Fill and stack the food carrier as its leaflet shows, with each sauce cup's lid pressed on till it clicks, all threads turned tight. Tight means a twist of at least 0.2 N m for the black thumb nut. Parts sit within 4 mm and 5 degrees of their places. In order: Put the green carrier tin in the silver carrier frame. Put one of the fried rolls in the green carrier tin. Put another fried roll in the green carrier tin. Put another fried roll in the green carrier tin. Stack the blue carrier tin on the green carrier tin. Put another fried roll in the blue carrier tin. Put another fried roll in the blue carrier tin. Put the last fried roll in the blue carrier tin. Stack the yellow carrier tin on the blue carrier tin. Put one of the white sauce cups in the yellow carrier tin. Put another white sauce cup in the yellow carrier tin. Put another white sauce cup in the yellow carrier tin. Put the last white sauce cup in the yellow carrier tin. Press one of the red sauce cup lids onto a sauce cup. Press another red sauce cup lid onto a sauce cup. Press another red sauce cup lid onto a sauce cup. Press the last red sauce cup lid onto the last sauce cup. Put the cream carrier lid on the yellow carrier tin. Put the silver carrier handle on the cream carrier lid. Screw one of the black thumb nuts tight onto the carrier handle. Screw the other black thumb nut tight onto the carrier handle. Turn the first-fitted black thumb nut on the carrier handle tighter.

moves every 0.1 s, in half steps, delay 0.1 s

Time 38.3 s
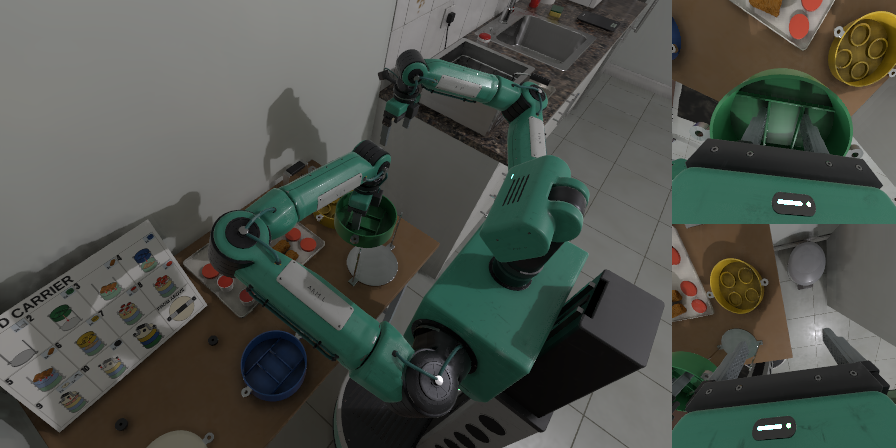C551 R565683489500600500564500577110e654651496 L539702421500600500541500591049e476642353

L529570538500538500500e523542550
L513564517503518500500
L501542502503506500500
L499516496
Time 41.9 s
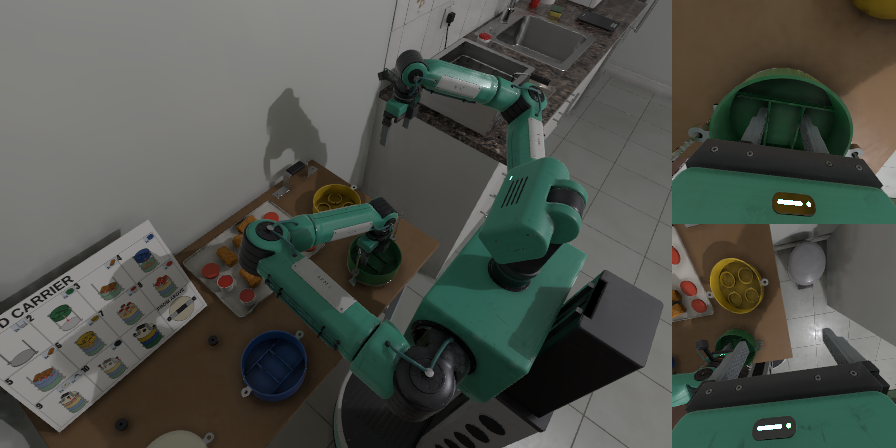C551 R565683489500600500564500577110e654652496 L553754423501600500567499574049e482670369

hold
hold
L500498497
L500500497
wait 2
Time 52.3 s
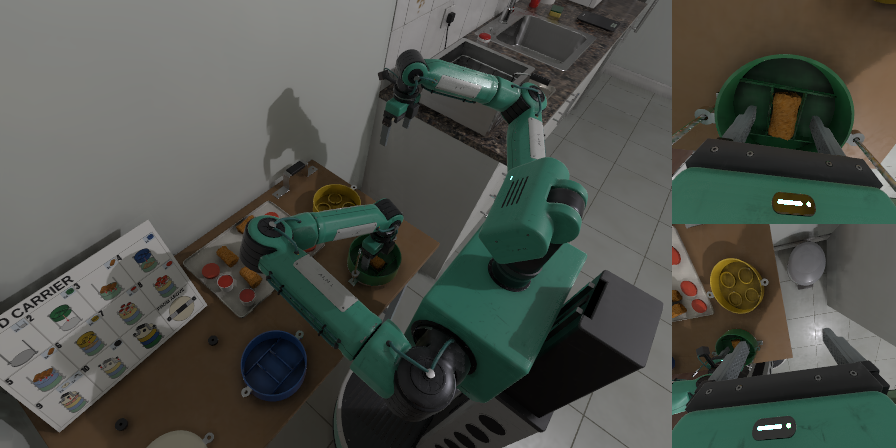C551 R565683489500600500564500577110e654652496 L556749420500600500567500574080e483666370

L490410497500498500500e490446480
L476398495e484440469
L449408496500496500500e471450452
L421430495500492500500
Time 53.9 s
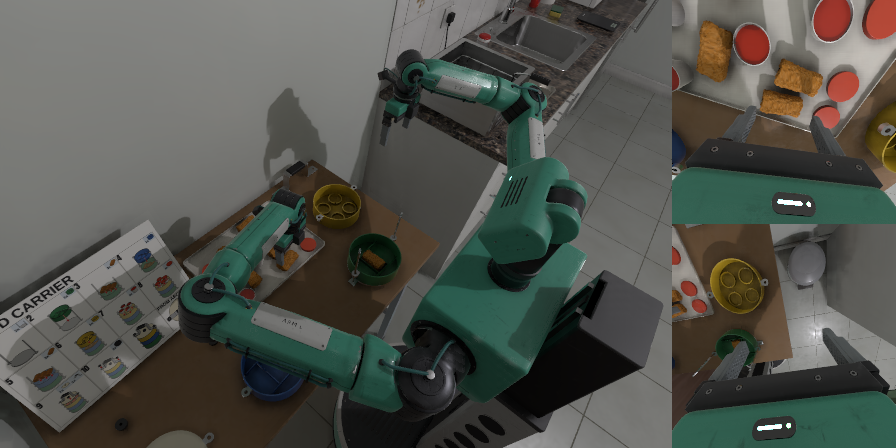C551 R565683489500600500564500577110e654652496 L489744417501600500549499587080e462665331

L500498497
hold
L500502497
L499520496498502501500
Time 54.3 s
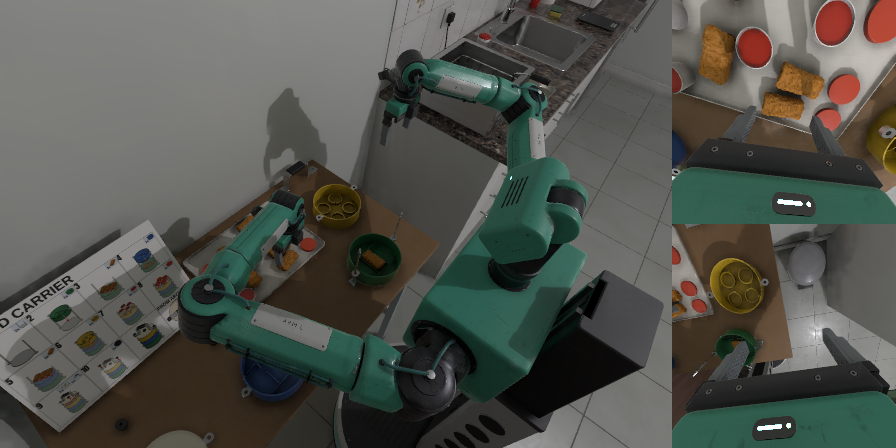C551 R565683489500600500564500577110e654652496 L489744417500600500549500587080e462665331

L499540496
L499544498
L499538498
L500522497
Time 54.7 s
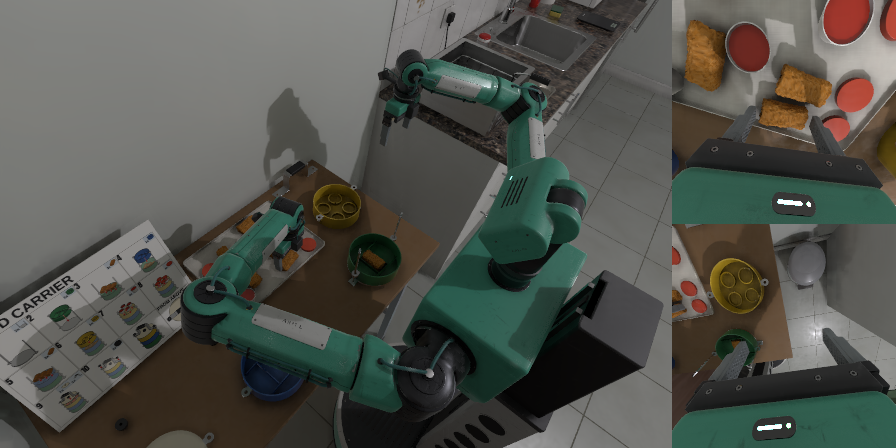C551 R565683489500600500564500577110e654652496 L489752417500600499550501587080e462669332

hold
hold
L500498497500500500497
L500498497500500500496
L500498497500500500497
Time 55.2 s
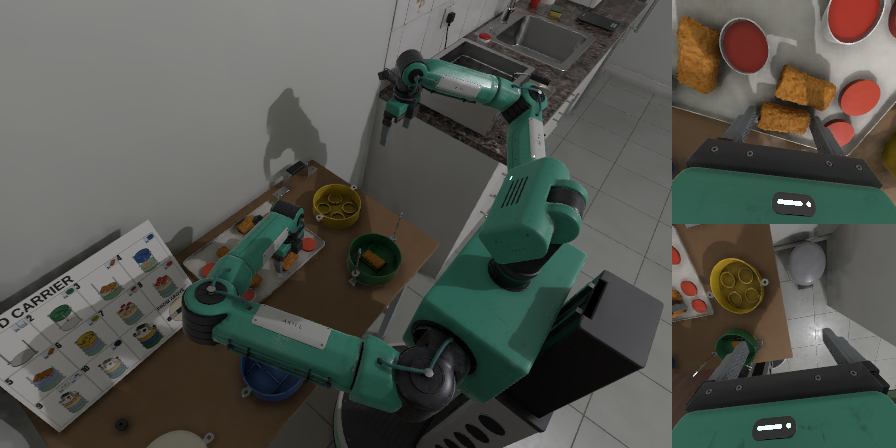C551 R565683489500600500564500577110e654652496 L489754417500600499550501587076e462671333

hold
L500498497502500499497
hold
L500500497500500500497
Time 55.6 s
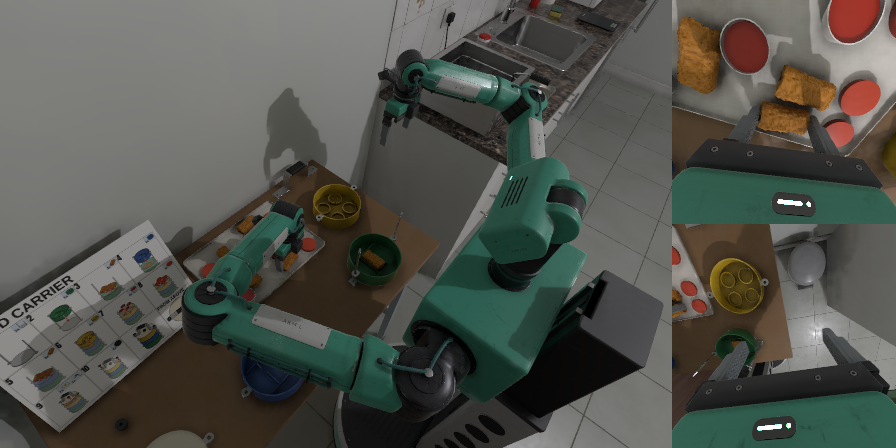C551 R565683489500600500564500577110e654652496 L489754417500600500550500587071e462671332

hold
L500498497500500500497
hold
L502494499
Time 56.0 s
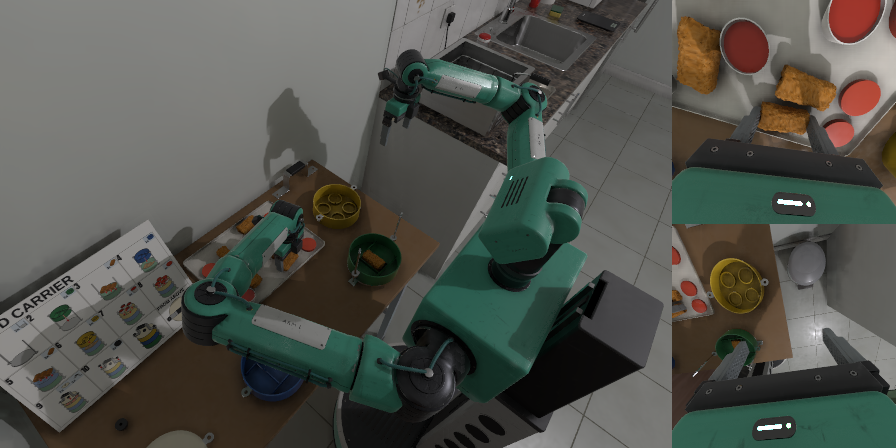C551 R565683489500600500564500577110e654652496 L489754417500600500550500587067e462671332

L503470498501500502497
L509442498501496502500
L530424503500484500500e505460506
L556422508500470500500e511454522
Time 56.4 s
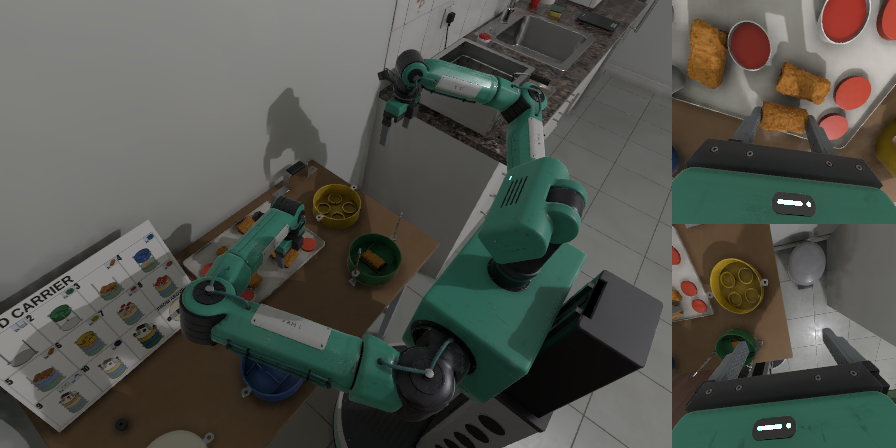C551 R565683489500600500564500577110e654652496 L490748417500600500549500587064e462667332

L586446510498458501500e519462541
L604476514497448500496
L609492515499442498508
L611498514500442500508
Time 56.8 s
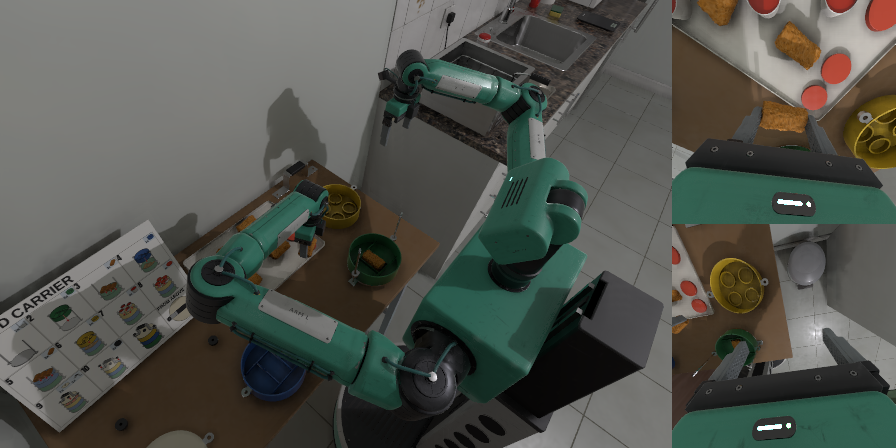C551 R565683489500600500564500577110e654652496 L510736421499600498515502599063e467659344

L610498512500442500500
L611498514499442498500
L614498514499442498500
L611500514499442498508e552494571
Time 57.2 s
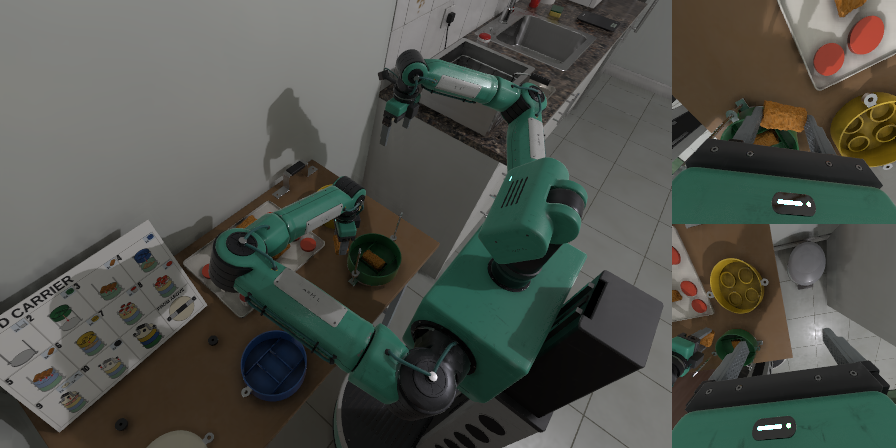C551 R565683489500600500564500577110e654652496 L535736424500600497471503596062e476658360

L611498514500442500500e559490571
L603498512500444500500
L583498510502456499508
L560498507500468497500
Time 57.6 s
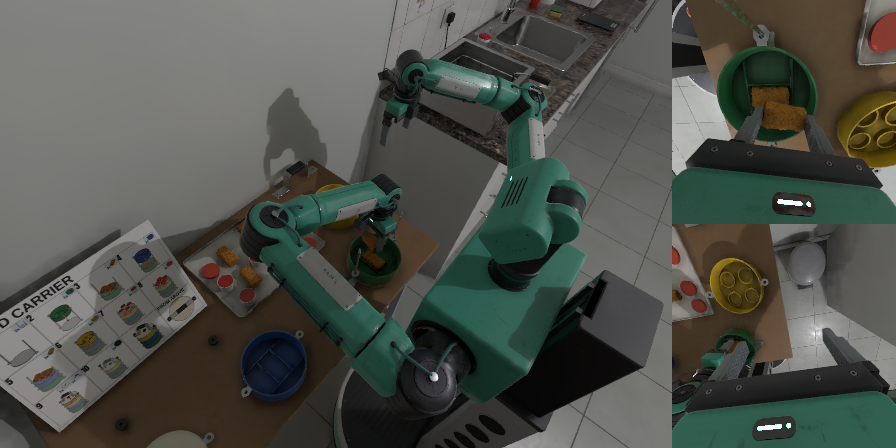C551 R565683489500600500564500577110e654652496 L558736428501600497434503575060e489656374

L531498501500482497500
L510498497500494500508
hold
hold
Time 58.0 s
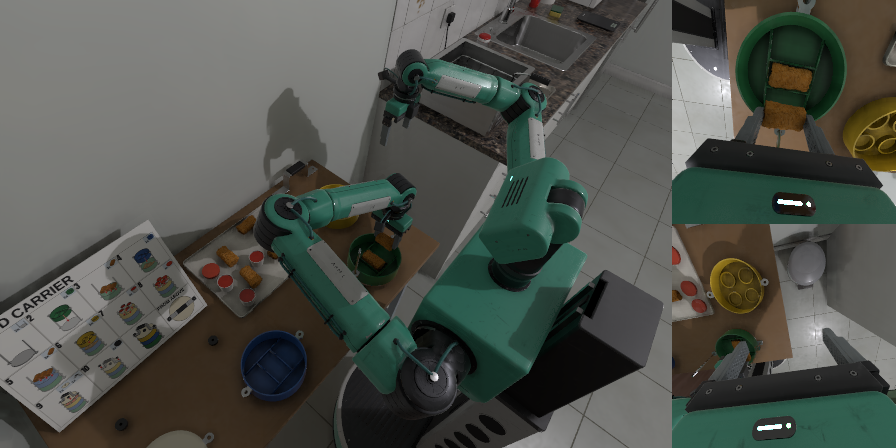C551 R565683489500600500564500577110e654652496 L564736429502600497426504567059e491656376

L498520497498500497500
L496540495496500495508
L495550496498500497500
L498550497
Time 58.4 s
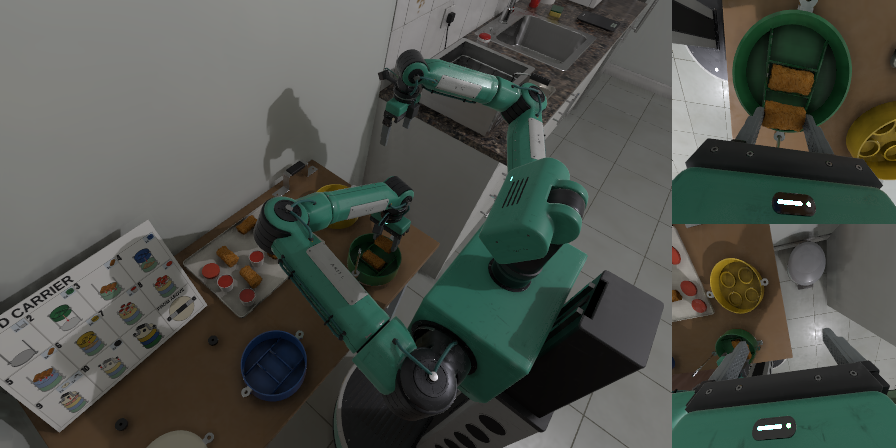C551 R565683489500600500564500577110e654652496 L563742428504600495426507567058e490661376

L500542497
L502530499
L502516499
hold
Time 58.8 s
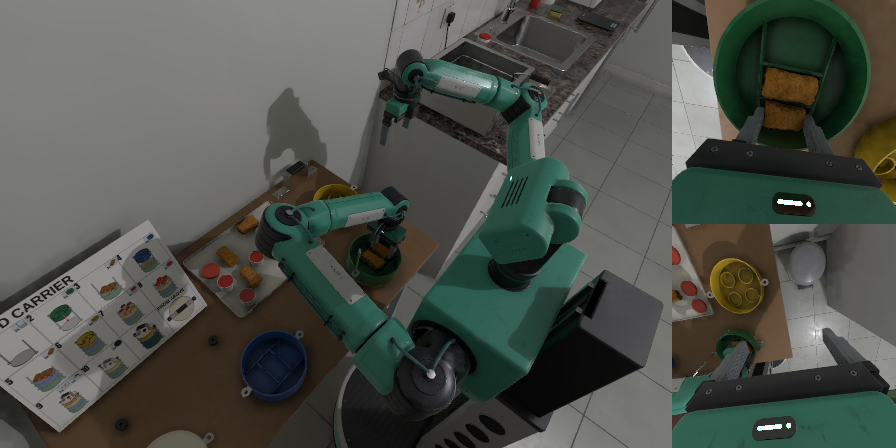C551 R565683489500600500564500577110e654652496 L563750428504600495426507567058e491665377

hold
L500498497
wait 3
L500498497500500500522
hold
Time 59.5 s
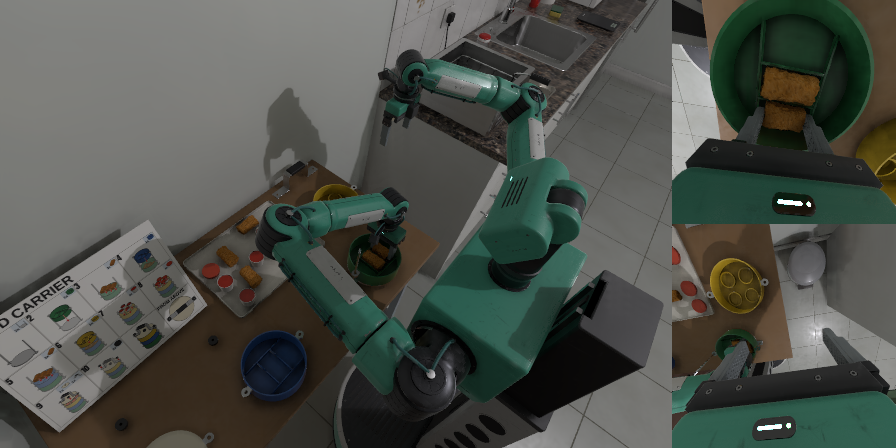C551 R565683489500600500564500577110e654652496 L563751428504600495426507567058e491666378

hold
hold
L500488497
L500458497
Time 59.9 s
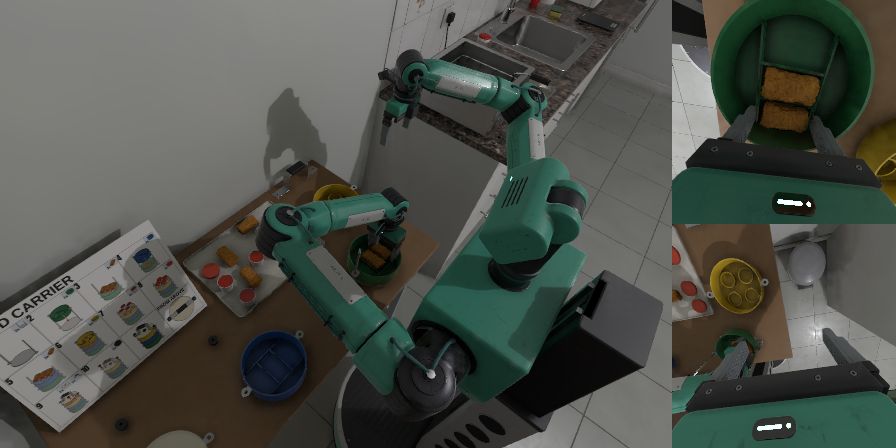C551 R565683489500600500564500577110e654652496 L563751428504600495426507567080e491666378

L494426495
L476404491
L451406485
L419434476500502500500
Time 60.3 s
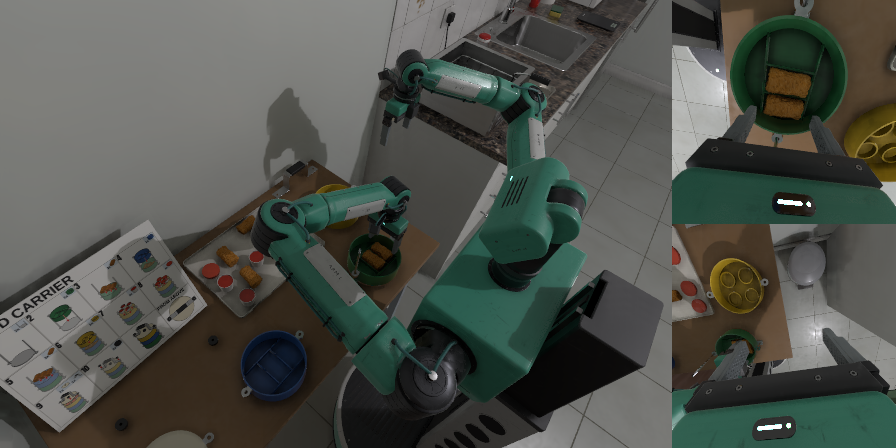C551 R565683489500600500564500577110e654652496 L560734427504600495426506567080e486655371

L397468470501502502500
L387496468
L385514467501502502500
L383522469e449512420
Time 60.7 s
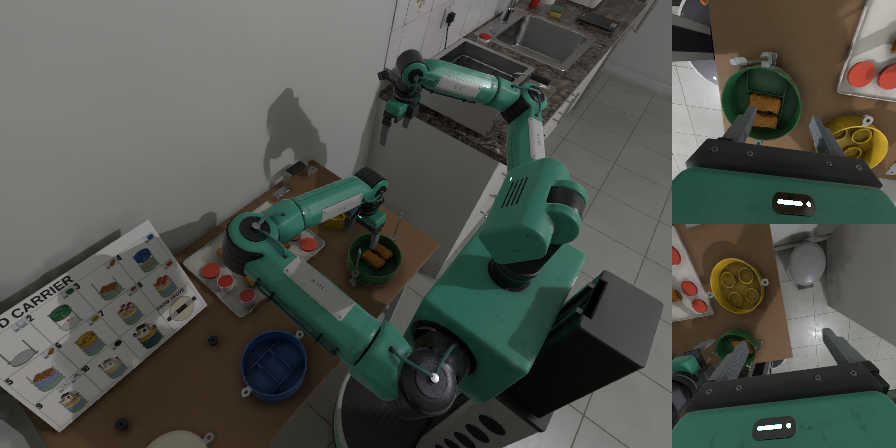C551 R565683489500600500564500577110e654652496 L537729421504600496427505568080e473655353

L383522469501500502500
L386522469502500503500
L386522469502502503500
L386522469
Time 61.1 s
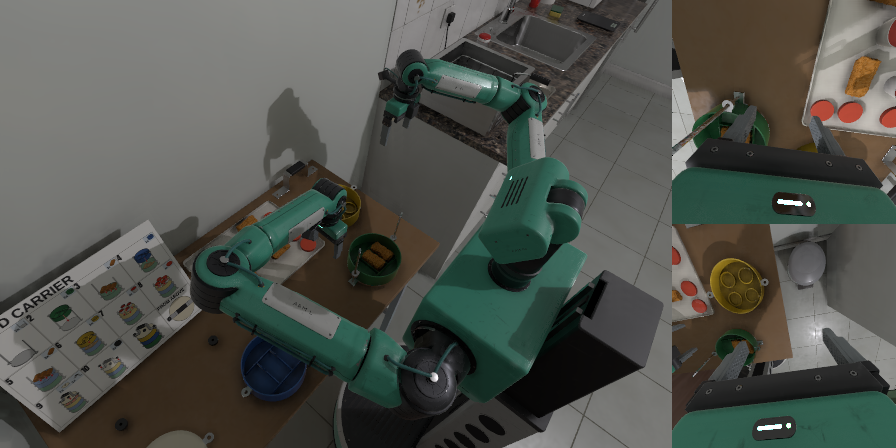C551 R565683489500600500564500577110e654652496 L514733416503600498427504568080e466657339

L385522467501500502500
L387522468502502503500e481516436
L386522469e486512443
L386522469502500503500e490514450
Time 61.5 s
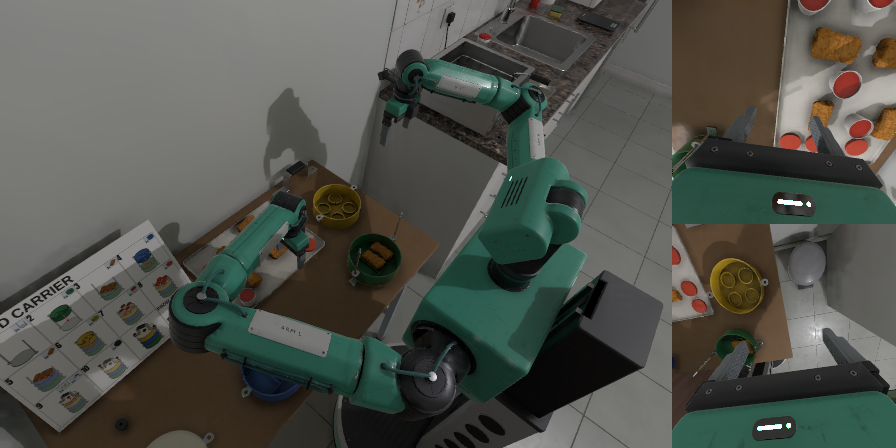C551 R565683489500600500564500577110e654652496 L489739409502600499428502570080e460661323

L395520472
L417514477501500502500
L445508484501502502500
L476504491
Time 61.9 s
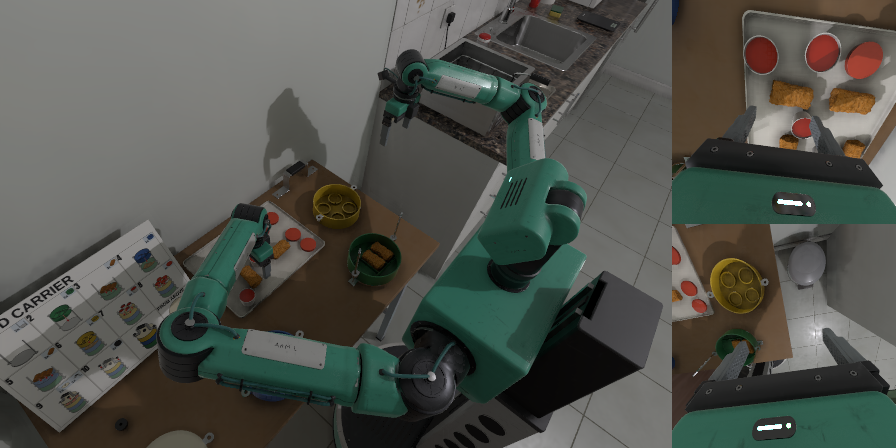C551 R565682489500600500564500577110e654652496 L465743403501600500428501570080e458664312

L495500496
hold
hold
L503520498500496500500
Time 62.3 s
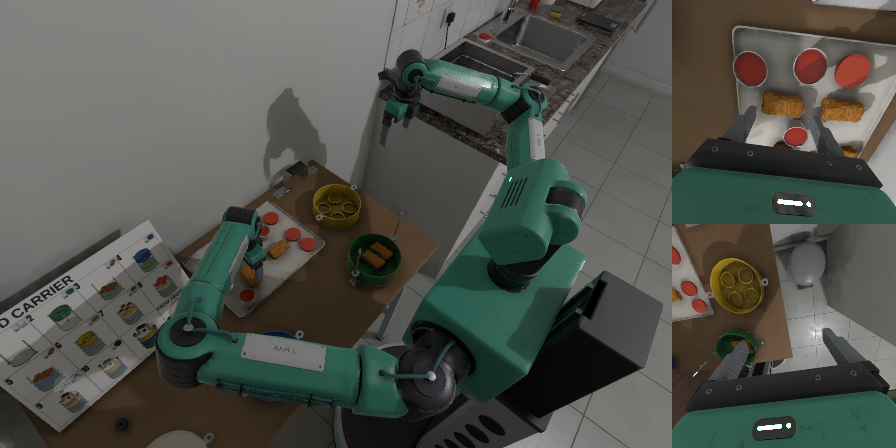C551 R565683489500600500564500577110e654652496 L463744402500600500429500570080e458664312

L503540498500494500500
L503546498
L502538499501498502500
L500522497
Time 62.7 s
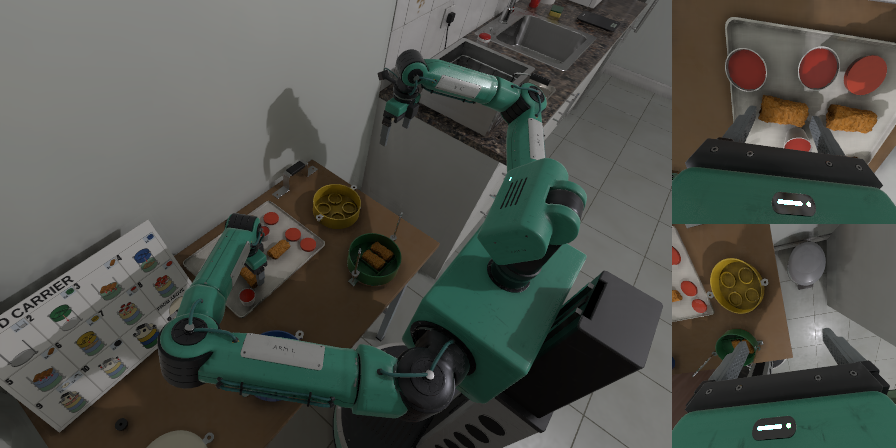C551 R565683489500600500564500577110e654652496 L464752402500600500427500568080e458668313

L500504497
hold
hold
L502498499500500500497
L502498499500500500496
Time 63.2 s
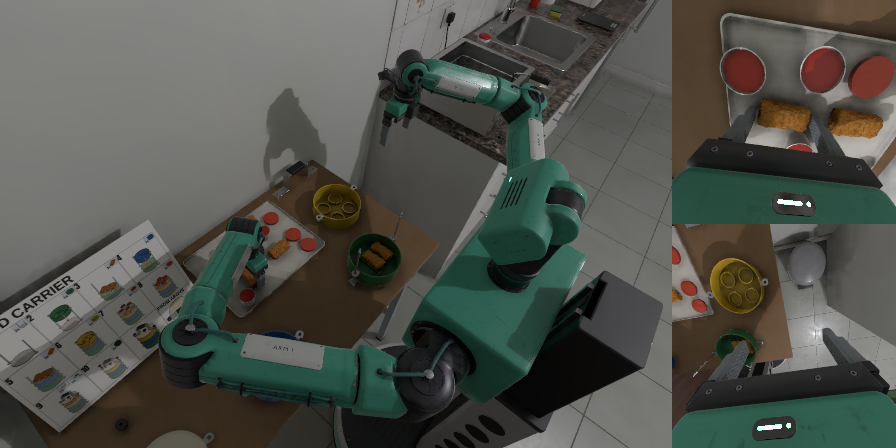C551 R565683489500600500564500577110e654652496 L464754402500600500427500568080e458669313

L500498497500500500497
hold
L500498497500500500497
hold
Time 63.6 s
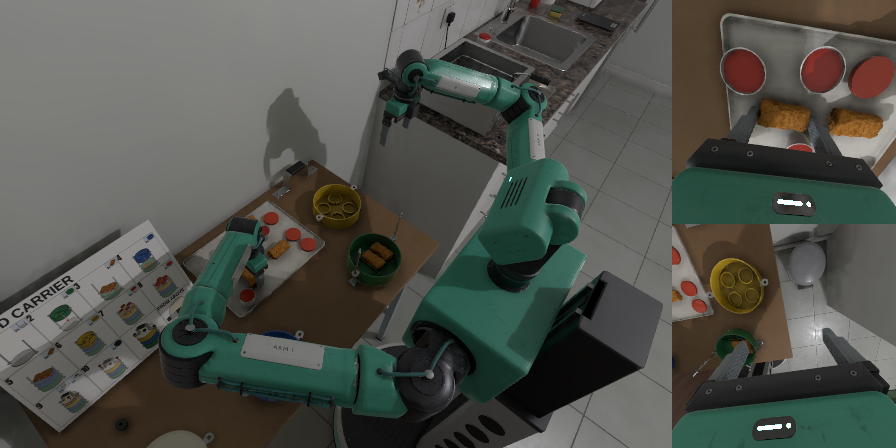C551 R565683489500600500564500577110e654652496 L464754402500600500427500568070e458669313

L502498499500500500497
hold
L502498499500500500497
hold
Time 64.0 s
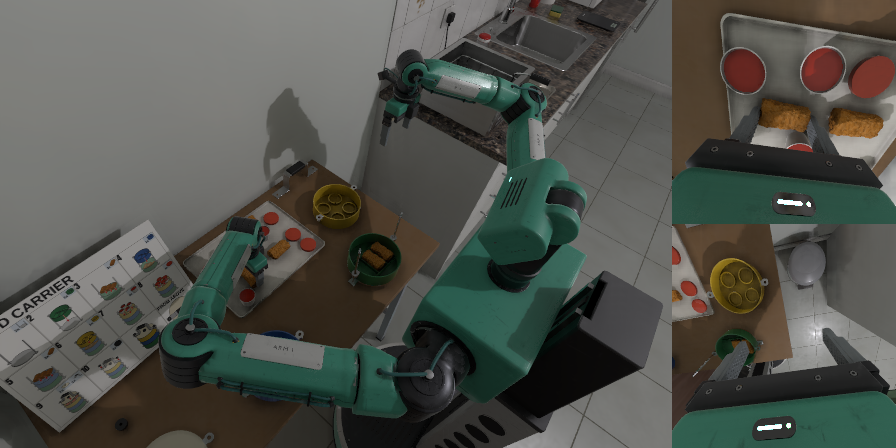C551 R565683489500600500564500577110e654652496 L464754402500600500427500568067e458669313

L500494497
L502470499500500500497
L504440499
L520414500e504454495
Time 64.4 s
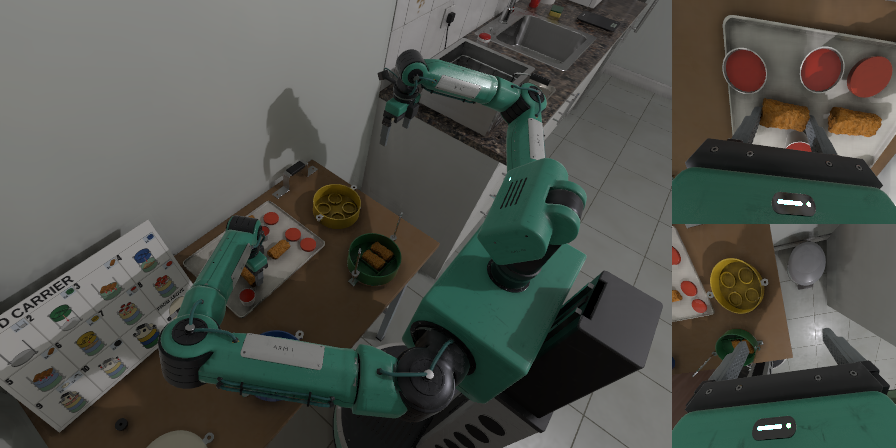C551 R565683489500600500564500577110e654652496 L464749402500600500427500568064e458666312

L538404501500500500497
L562408505
L582422508
L593438510500500500497
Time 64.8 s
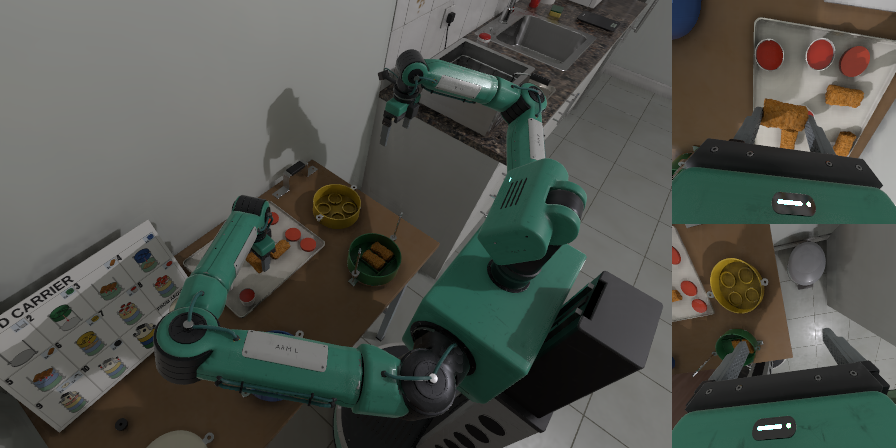C551 R565682489500600500564500577110e654652496 L474730403500600500427500568061e460656313

L598446510
L600450509e514464542
L603450510e517462545
L604448508500498497497e520466550
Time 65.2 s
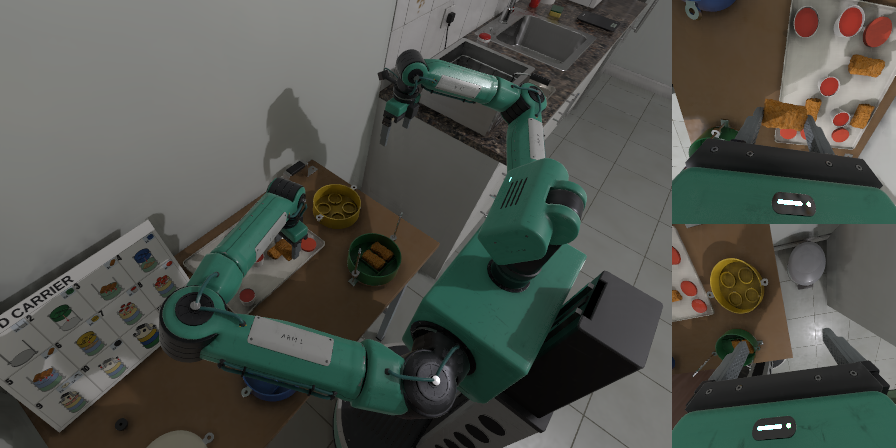C551 R565682489500600500564500577110e654652496 L496718406499600500427499568059e463648321

L602450508500498497496e523466550
L600450509
L600452509500500500500
L603456510
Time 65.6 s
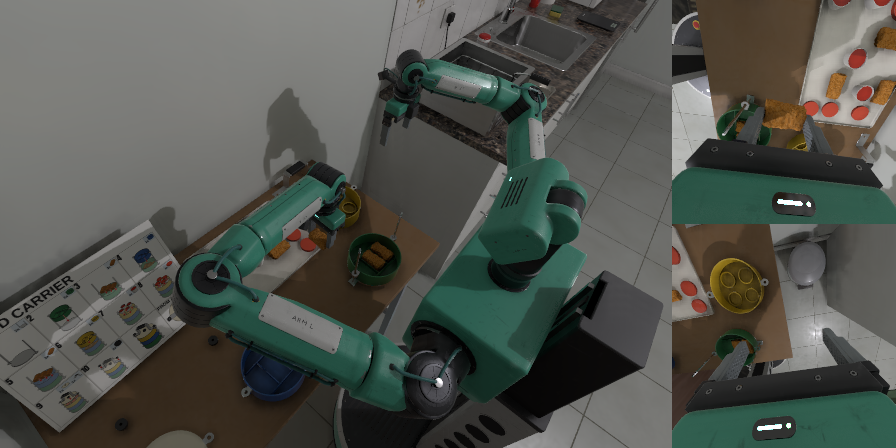C551 R565683489500600500564500577110e654652496 L518707409500600500426500567057e468639333

L607468509
L604498508
L594532508e537500572
L566568507e527518562
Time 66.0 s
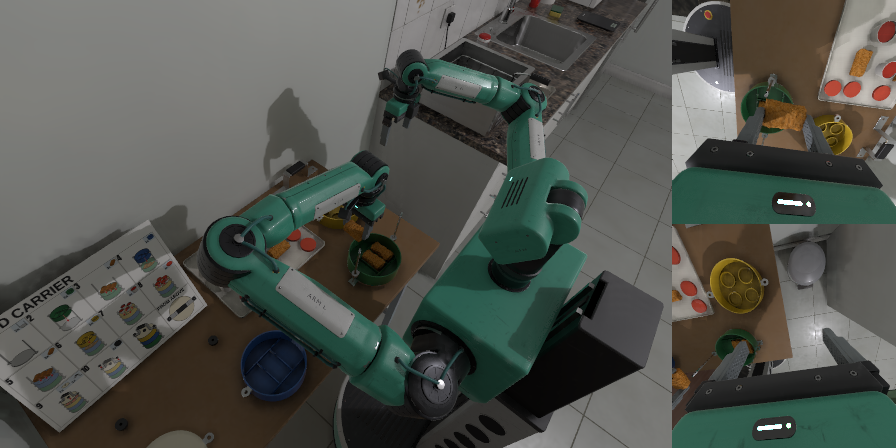C551 R565683489500600500564500577110e654652496 L541704411499600500426500567056e477635349

L540594502
L517606499
L506604498
L500586497
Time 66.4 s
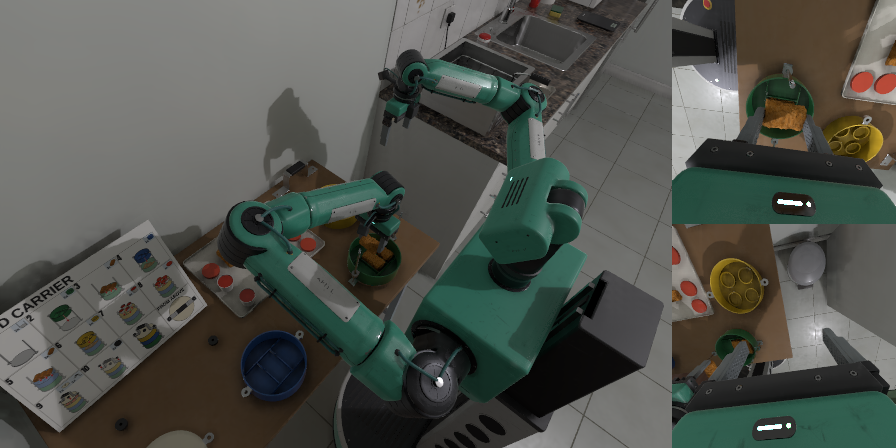C551 R565683489500600500564500577110e654652496 L549722413500600500426500567057e479642357

L500558497
L502530496
L500508497
hold
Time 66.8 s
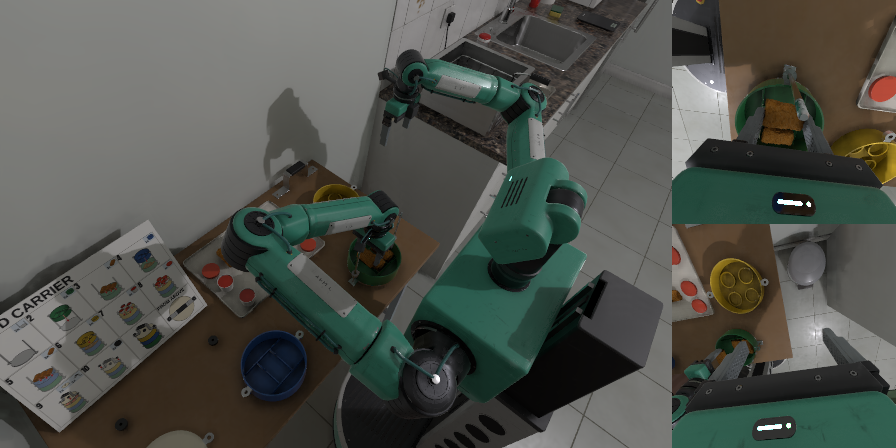C551 R565683489500600500564500577110e654652496 L549736413500600500426500567057e479650360

hold
hold
hold
L502518496
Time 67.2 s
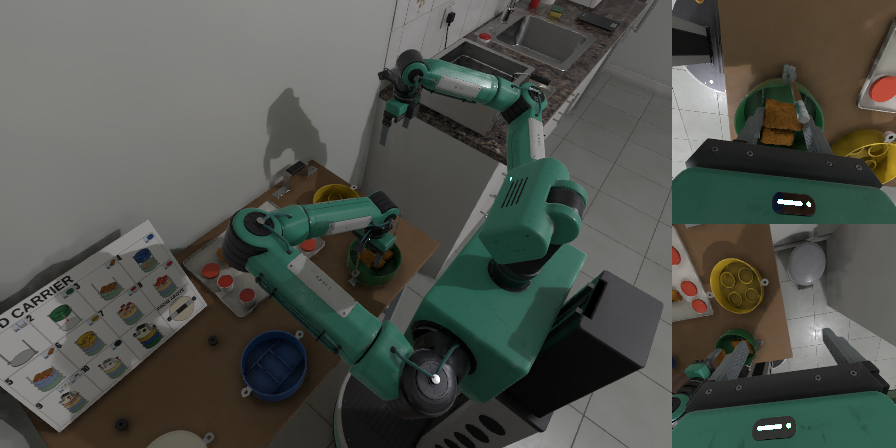C551 R565683489500600500564500577110e654652496 L549736413500600500426500567056e479650360

L502540496e500520510
L502550496500498500500e504526515
L500550497e503530513
L500544497
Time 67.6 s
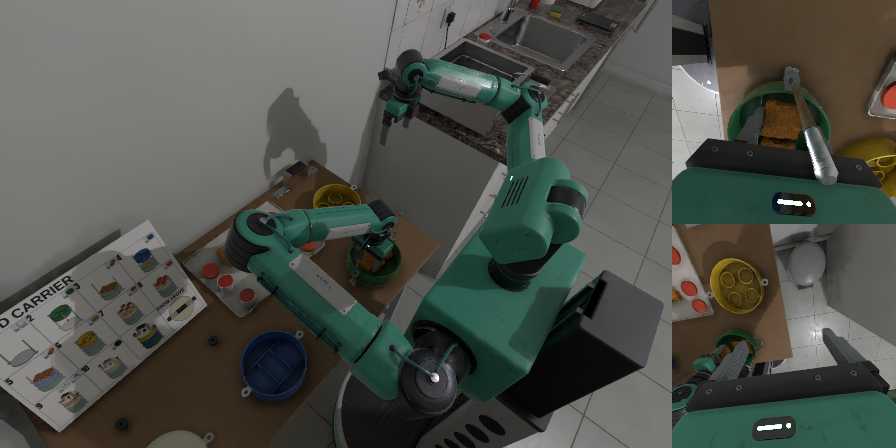C551 R565683489500600500564500577110e654652496 L549745412500600500425500567057e479654362

L499530498
L500514497
L500504497
hold
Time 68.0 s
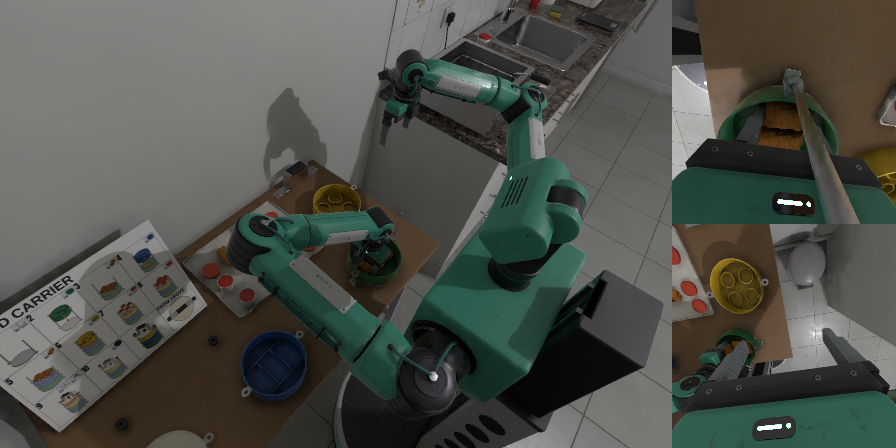C551 R565683489500600500564500577110e654652496 L549751412500600500425500567057e479658364

hold
L500498497500500500515
hold
hold
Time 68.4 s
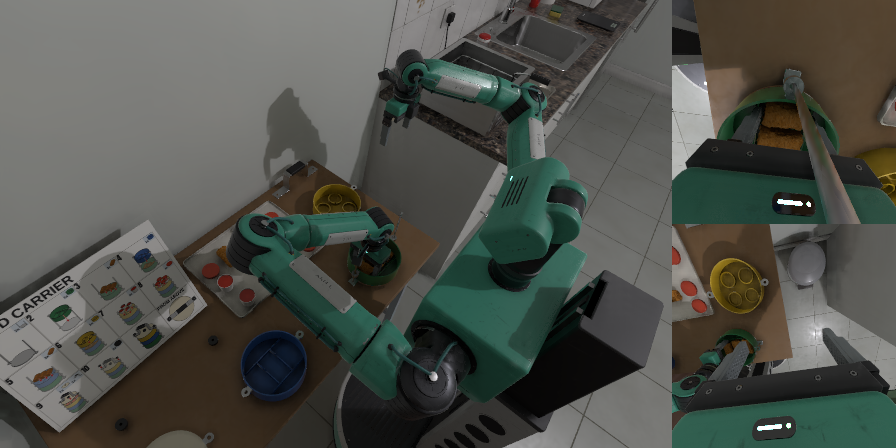C551 R565683489500600500564500577110e654652496 L549751412500600500425500567072e479659364

hold
L500492497
L500468497
L500442497
L499416496
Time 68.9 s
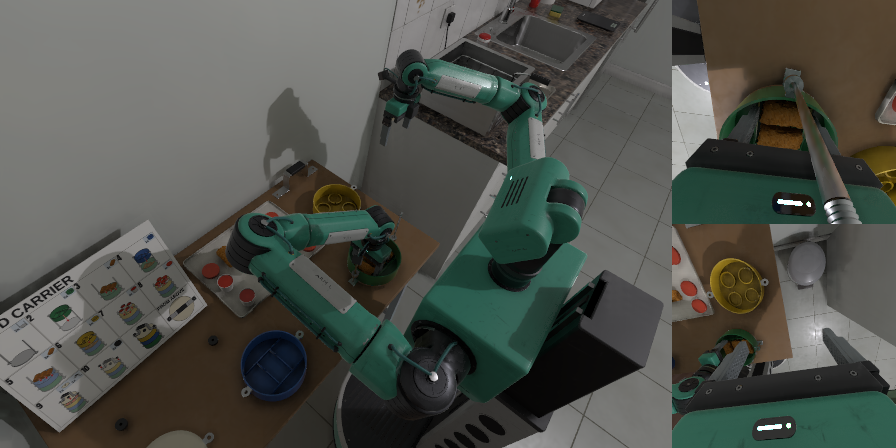C551 R565683489500600500564500577110e654652496 L549747412500600500425500567072e479655362

L496398491500504500500
L482402473500514500500e485442451
L464420452500526500500
L443454432500536500500
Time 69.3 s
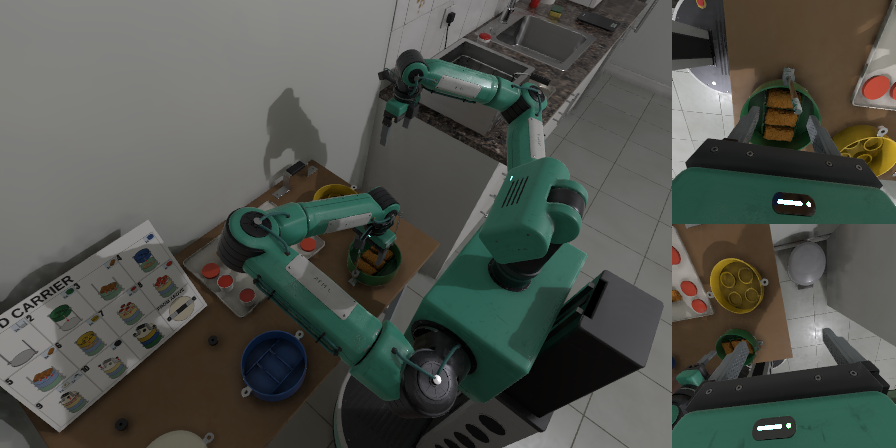C551 R565683489500600500564500577110e654652496 L546726409500600500431500572072e475643351

L434492420500544500500
L427514415498548501500
L429520413498546501500e455524391
L430522415500546500500e464524384
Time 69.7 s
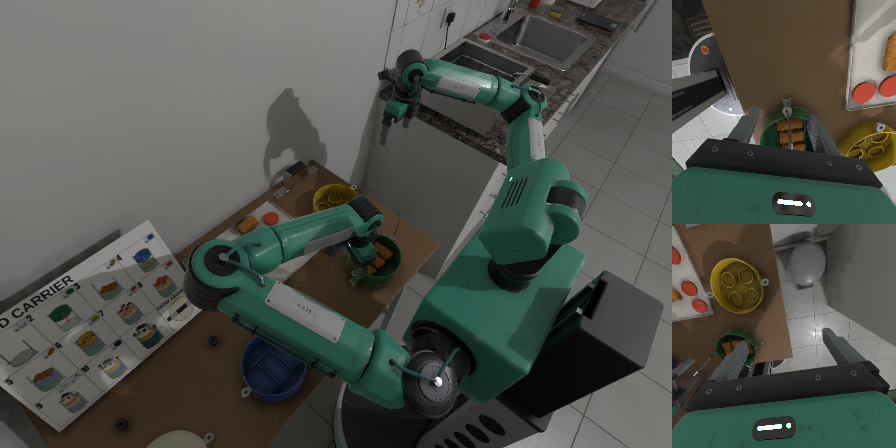C551 R565683489500600500564500577110e654652496 L532725391500600501458499591072e464646327

L430524415500546500500e471526376
L431522417498546501500
L430522415498548501500
L430522415498546501500
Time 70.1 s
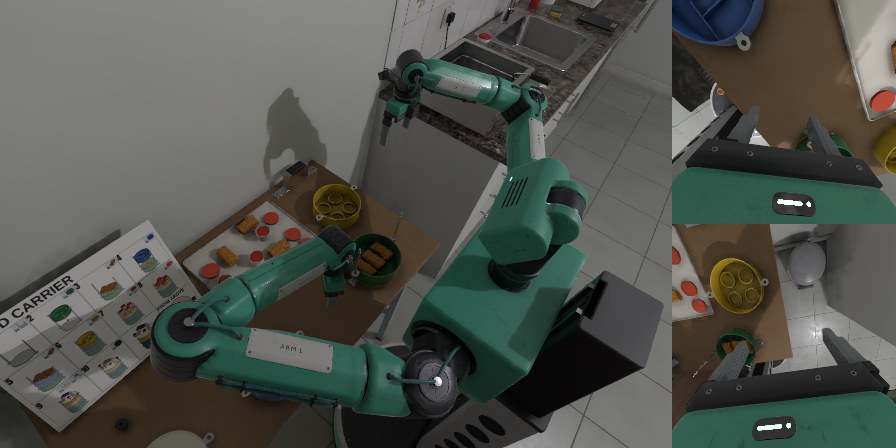C551 R565683489500600500564500577110e654652496 L516730373500600501493499600072e460653299

L429522413498546501500
L429522416498548501500e521532363
L430522418498548501500e533528372
L430520418498546501500e543532374
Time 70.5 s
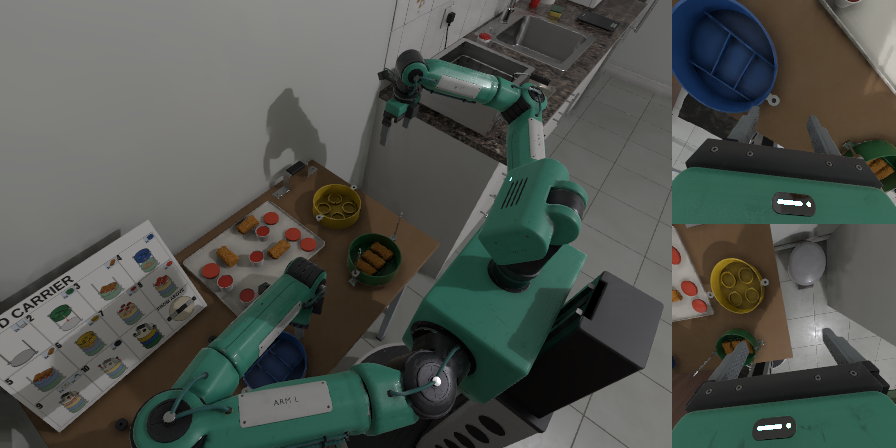C551 R565682489500600500564500577110e654652496 L503735357500600501524499597072e463659275

L434520420498544501500e548536385
L447516437498534501500e540526414
L462512454498526501500
L479506476
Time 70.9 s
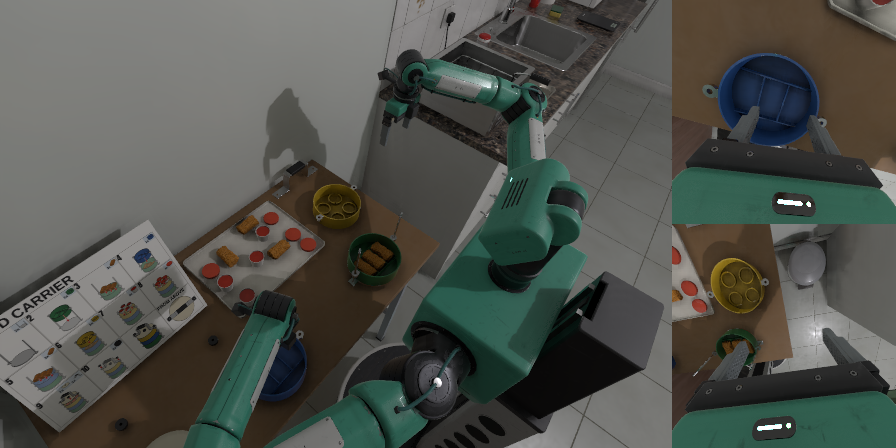C551 R565682489500600500564500577110e654652496 L489739340501600501553499584072e473666250

hold
L500498500500500500500
hold
hold
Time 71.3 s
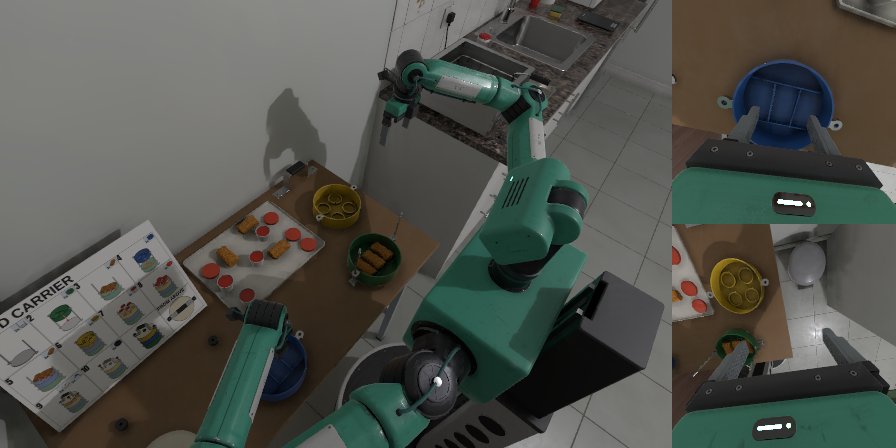C551 R565683489500600500564500577110e654652496 L486740337500600500559500581072e476668246

hold
hold
L501498502
hold
L503498500
